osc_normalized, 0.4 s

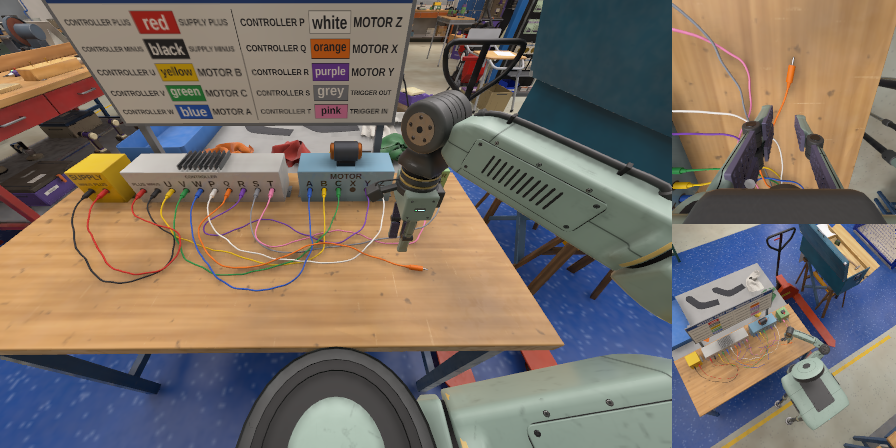R 551 -141 106, 0 -2 -100, -100 1 0, 28. Base. Head 0 46. Camera 236 0 477, 69 0 -72, 0 -100 0

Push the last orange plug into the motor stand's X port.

[-0.103, -0.230, -0.140, 0.001, 0.002, -0.228, 0.54, 0.000, 0.000, 0.000, 0.000, 0.000]
